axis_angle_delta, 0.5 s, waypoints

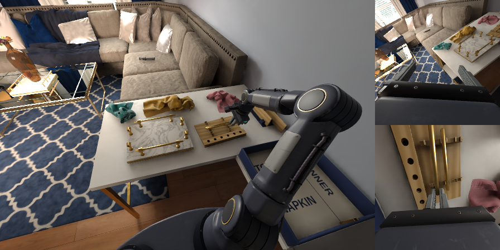R 502 -454 64, 25 3 -97, 97 -7 25, 9. L 377 442 371, 81 -40 -42, -56 -73 -38, 110. Base. Head -19 47. Camera 46 -27 669, 64 -22 -74, -33 -94 0

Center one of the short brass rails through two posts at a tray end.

right position: -4.5 18.9 3.5; rotation: 0.11 0.29 -0.95 30.6; gripper: 0.0
left position: 0.0 0.1 0.0; rotation: -0.54 -0.83 -0.16 0.1
base: 0.0 0.0 0.0
